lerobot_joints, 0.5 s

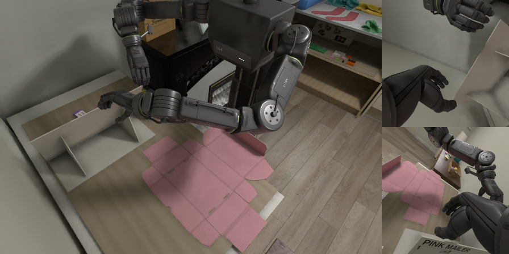R joints 83 52 -69 112 96 -72 -13, 479 -129 330, 3 -6 -100, 32 95 -5, 36, tips 13 15 104, 18 64 105, 4 64 105, -10 65 102, -23 66 92. L joints 66 21 -49 74 94 -47 -63, 661 -25 349, 49 -44 -75, 1 87 -50, 37, tips 13 -14 105, 18 -64 105, 3 -64 105, -10 -65 102, -23 -66 92. Torso joints 772. Base. Camera 848 485 824, -48 -48 -73, -72 70 2
{"right_j1.pos": 83.0, "right_j2.pos": 51.9, "right_j3.pos": -69.4, "right_j4.pos": 112.0, "right_j5.pos": 96.1, "right_j6.pos": -71.8, "right_j7.pos": -13.3, "right_grip.pos": 45, "right_thumb_x.pos": 12.7, "right_thumb_y.pos": 15.1, "right_thumb_z.pos": 104.0, "right_index_x.pos": 17.6, "right_index_y.pos": 63.7, "right_index_z.pos": 105.1, "right_middle_x.pos": 3.8, "right_middle_y.pos": 63.9, "right_middle_z.pos": 105.2, "right_ring_x.pos": -10.5, "right_ring_y.pos": 64.8, "right_ring_z.pos": 102.3, "right_little_x.pos": -23.2, "right_little_y.pos": 66.2, "right_little_z.pos": 91.8, "left_j1.pos": 66.3, "left_j2.pos": 20.5, "left_j3.pos": -49.1, "left_j4.pos": 73.7, "left_j5.pos": 94.0, "left_j6.pos": -47.0, "left_j7.pos": -62.5, "left_grip.pos": 46, "left_thumb_x.pos": 12.8, "left_thumb_y.pos": -14.4, "left_thumb_z.pos": 104.5, "left_index_x.pos": 17.6, "left_index_y.pos": -64.0, "left_index_z.pos": 105.0, "left_middle_x.pos": 3.5, "left_middle_y.pos": -63.9, "left_middle_z.pos": 104.9, "left_ring_x.pos": -10.4, "left_ring_y.pos": -64.5, "left_ring_z.pos": 102.2, "left_little_x.pos": -23.4, "left_little_y.pos": -66.3, "left_little_z.pos": 92.0, "t1.pos": 771.6, "forward.pos": 0.0, "left.pos": 0.0, "turn_left.pos": 0.0}

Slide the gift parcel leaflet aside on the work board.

{"right_j1.pos": 83.0, "right_j2.pos": 51.9, "right_j3.pos": -69.4, "right_j4.pos": 112.1, "right_j5.pos": 96.1, "right_j6.pos": -71.9, "right_j7.pos": -13.2, "right_grip.pos": 45, "right_thumb_x.pos": 12.8, "right_thumb_y.pos": 14.9, "right_thumb_z.pos": 104.0, "right_index_x.pos": 17.6, "right_index_y.pos": 63.9, "right_index_z.pos": 105.1, "right_middle_x.pos": 3.8, "right_middle_y.pos": 63.2, "right_middle_z.pos": 105.3, "right_ring_x.pos": -10.5, "right_ring_y.pos": 65.0, "right_ring_z.pos": 102.3, "right_little_x.pos": -23.1, "right_little_y.pos": 66.2, "right_little_z.pos": 91.8, "left_j1.pos": 66.2, "left_j2.pos": 20.6, "left_j3.pos": -49.1, "left_j4.pos": 73.8, "left_j5.pos": 94.1, "left_j6.pos": -47.0, "left_j7.pos": -62.5, "left_grip.pos": 46, "left_thumb_x.pos": 12.9, "left_thumb_y.pos": -14.2, "left_thumb_z.pos": 104.5, "left_index_x.pos": 17.6, "left_index_y.pos": -64.1, "left_index_z.pos": 105.0, "left_middle_x.pos": 3.5, "left_middle_y.pos": -63.9, "left_middle_z.pos": 104.8, "left_ring_x.pos": -10.4, "left_ring_y.pos": -65.2, "left_ring_z.pos": 102.2, "left_little_x.pos": -23.4, "left_little_y.pos": -67.0, "left_little_z.pos": 92.0, "t1.pos": 771.6, "forward.pos": 16.7, "left.pos": -23.9, "turn_left.pos": -0.1}
